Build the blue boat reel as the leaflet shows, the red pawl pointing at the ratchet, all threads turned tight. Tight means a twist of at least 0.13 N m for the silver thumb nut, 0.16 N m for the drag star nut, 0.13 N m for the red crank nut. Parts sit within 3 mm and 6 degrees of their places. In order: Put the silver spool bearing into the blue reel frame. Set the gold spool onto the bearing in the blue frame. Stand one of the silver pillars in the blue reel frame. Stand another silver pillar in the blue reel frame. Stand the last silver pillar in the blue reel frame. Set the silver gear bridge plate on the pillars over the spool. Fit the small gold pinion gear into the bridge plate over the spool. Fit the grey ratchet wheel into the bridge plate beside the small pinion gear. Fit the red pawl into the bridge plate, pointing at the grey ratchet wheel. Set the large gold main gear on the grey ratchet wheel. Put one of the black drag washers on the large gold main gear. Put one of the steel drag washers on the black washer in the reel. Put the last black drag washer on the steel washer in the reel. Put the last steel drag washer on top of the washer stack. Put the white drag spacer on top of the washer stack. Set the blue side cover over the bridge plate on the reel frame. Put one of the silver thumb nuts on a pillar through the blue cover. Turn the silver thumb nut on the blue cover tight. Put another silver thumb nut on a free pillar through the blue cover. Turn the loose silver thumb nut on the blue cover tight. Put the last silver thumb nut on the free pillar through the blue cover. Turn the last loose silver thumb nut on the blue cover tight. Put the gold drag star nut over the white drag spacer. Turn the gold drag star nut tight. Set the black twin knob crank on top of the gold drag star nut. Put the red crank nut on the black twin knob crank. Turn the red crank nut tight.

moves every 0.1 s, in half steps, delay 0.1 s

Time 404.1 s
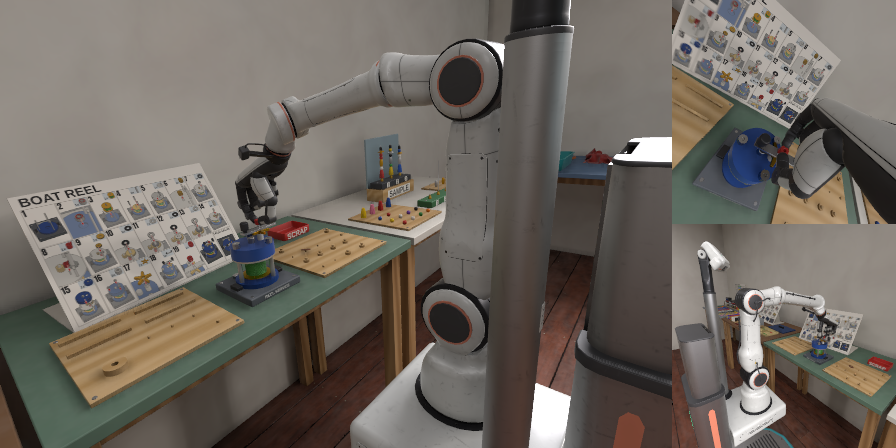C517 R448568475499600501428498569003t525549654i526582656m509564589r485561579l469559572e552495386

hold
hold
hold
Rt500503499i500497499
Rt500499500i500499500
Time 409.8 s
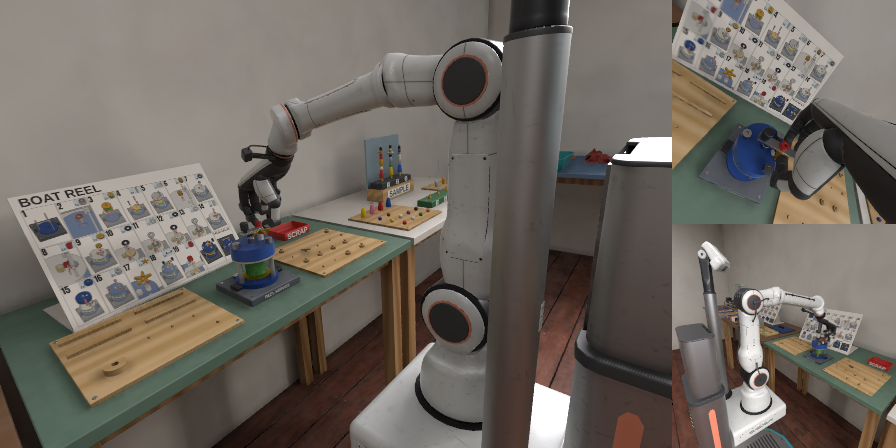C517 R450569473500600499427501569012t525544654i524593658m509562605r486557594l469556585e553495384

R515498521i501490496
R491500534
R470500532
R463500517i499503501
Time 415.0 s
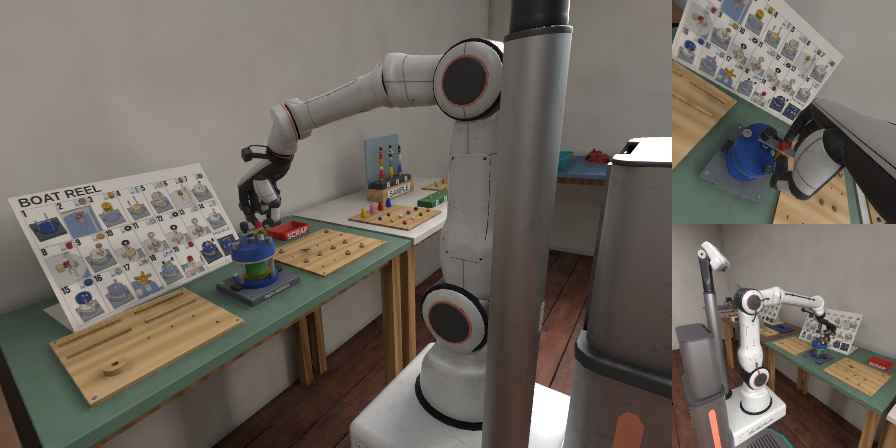C517 R450569473500600499427500569013t524543654i524593658m509562605r486557594l469556585e553495385

R526498505i501492497
R516498518i501491497
R495500533i501491497
R474500533
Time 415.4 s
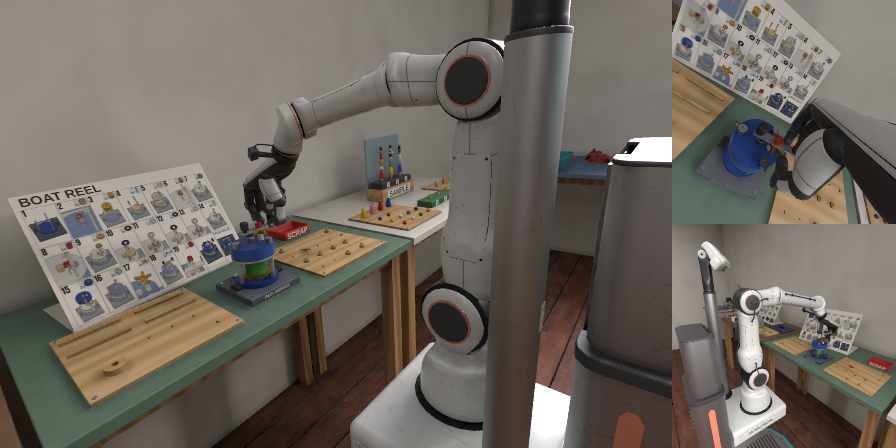C517 R453569476500600499428501569009t524543654i525586655m509562605r486557594l469556585e552495386

R462500520i499503501
R470498497i499505501
R487498477i499505501
R484498474
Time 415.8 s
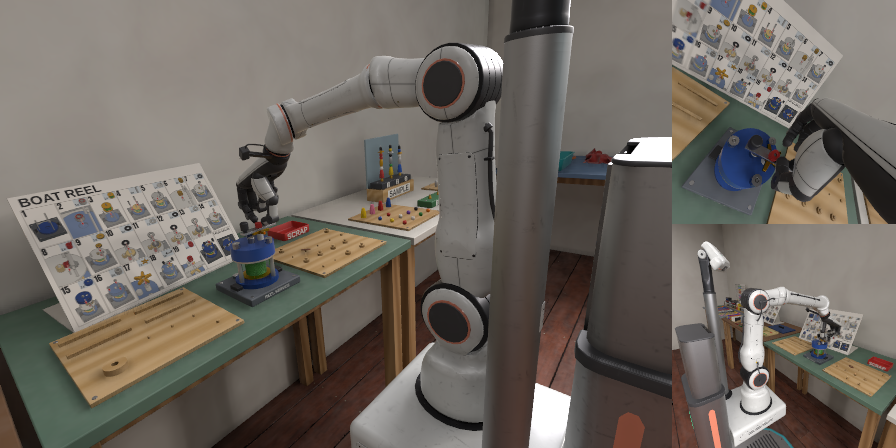C517 R447569479500600499427501569012t520542655i525588656m509562605r486557594l469556585e549495389

R471500480t506503500i500501501
R482500476t506505499
R504502465t505509498
R531500470
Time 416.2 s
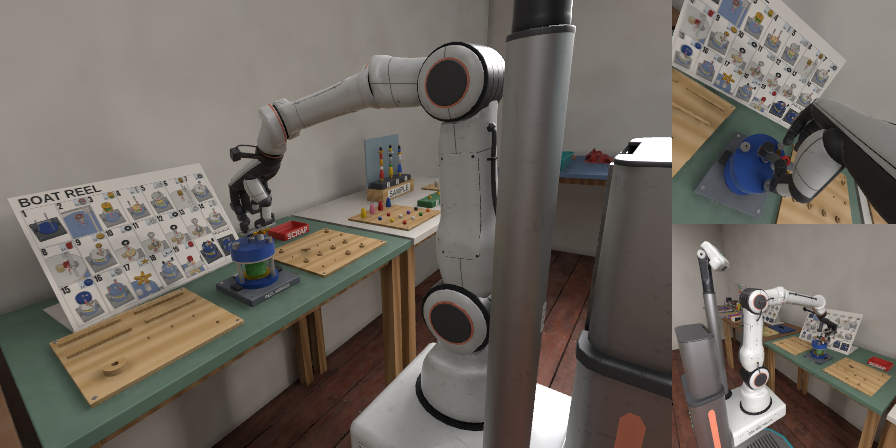C517 R443569473500600499427501569012t526543655i525590657m509562605r486557594l469556585e550495387

R544498480t499501500
R536498502t498499501
R521500521t498498500
R525502526i499494498
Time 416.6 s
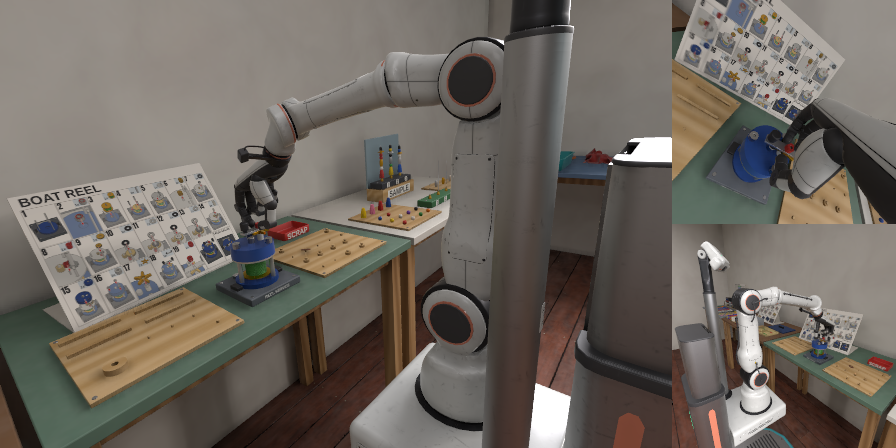C517 R449569470499600500427500568012t525545655i525595658m509562605r486557594l469556585e554495384

R530502516i500493497
R517500522i501492497
R496498535i501492497
R475498535i500496499
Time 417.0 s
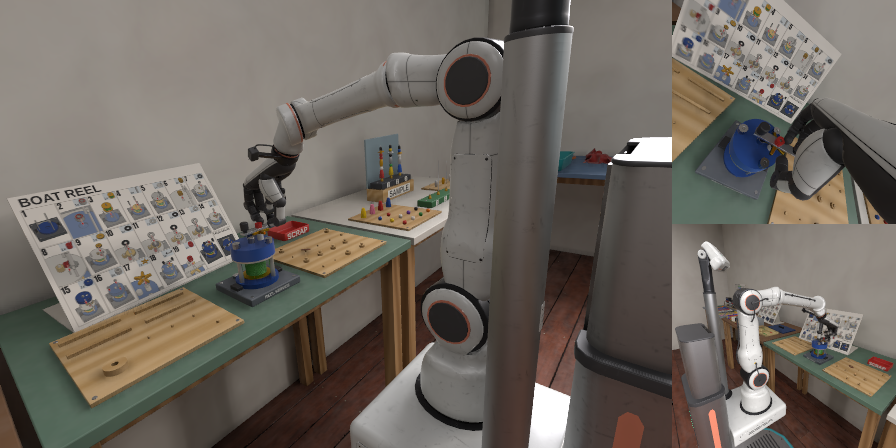C517 R452569476500600499427500569010t524543654i525588656m509562605r486557594l469556585e552495386

R462500520i500501501
R470500497i500503501
R487498477
R484498474
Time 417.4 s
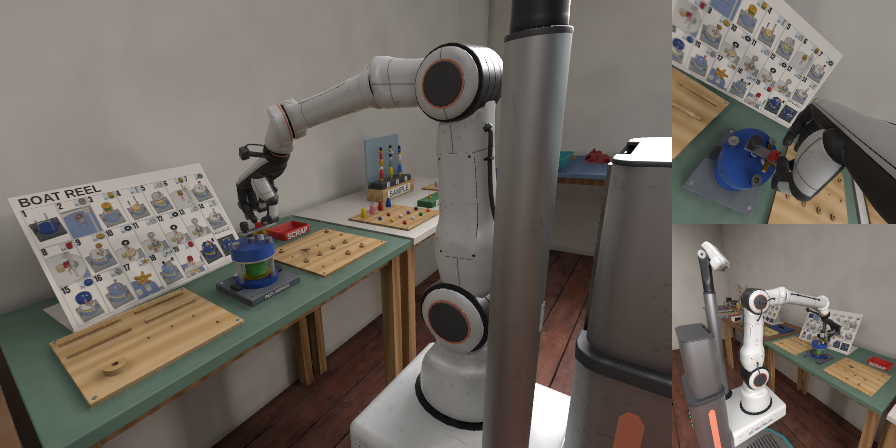C517 R447569479500600499427501569011t520543654i525589656m509562605r486557594l469556585e548495389

R472498477t506502500
R482500474t507505500
R504504465t506508499
R531500470t503505499
